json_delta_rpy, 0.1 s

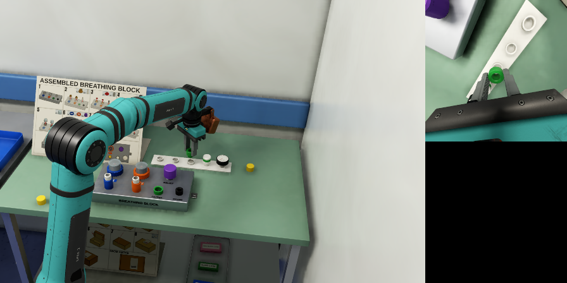R 609 -442 870, 0 0 -100, 86 51 0, 30. Base. Camera -713 -251 1845, 80 -17 -57, -16 -98 5

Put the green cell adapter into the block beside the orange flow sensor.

{"arm": {"position": {"x": -15.8, "y": 11.0, "z": 11.5}, "rotation": {"roll": 0.0, "pitch": 0.0, "yaw": 1.3}, "grip": 0.24}}
